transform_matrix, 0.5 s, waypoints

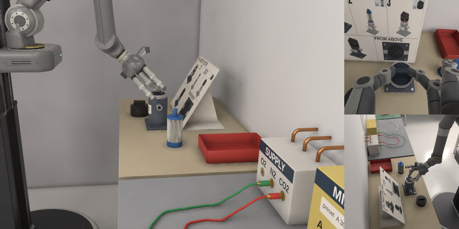R 569 10 174, 72 -3 -69, -3 -100 1, 25, tips 0 -26 175, 30 107 171, 0 23 177, -30 101 173. Base. Camera 430 -1439 508, 14 94 -30, 99 -14 2
matrix: 0.691 -0.031 0.722 0.569 -0.014 -0.999 -0.030 0.010 0.722 0.011 -0.691 0.174; gripper: 0.025; thumb: 0.000 -0.026 0.175; index: 0.030 0.107 0.171; middle: 0.000 0.023 0.177; ring: -0.030 0.101 0.173
base: 0.000 0.000 0.000

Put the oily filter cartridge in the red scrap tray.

matrix: 0.691 -0.031 0.722 0.570 -0.014 -0.999 -0.030 0.009 0.723 0.010 -0.691 0.272; gripper: 0.010; thumb: 0.000 0.001 0.164; index: 0.030 0.100 0.175; middle: 0.000 -0.017 0.157; ring: -0.030 0.094 0.177
